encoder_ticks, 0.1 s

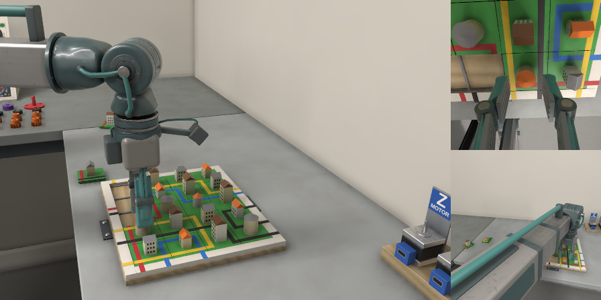R joints 25 90 80 80 0 -90 -25, 614 -259 59, 0 0 -100, 1 -100 0, 36. Torso joints 594. Base. Camera 522 -851 404, 34 86 -38, 93 -35 2
2328,3075,80,80,2047,1021,1762,36,594,0,0,2048

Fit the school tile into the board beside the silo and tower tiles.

2308,3101,76,76,2047,995,1794,36,594,0,0,2048
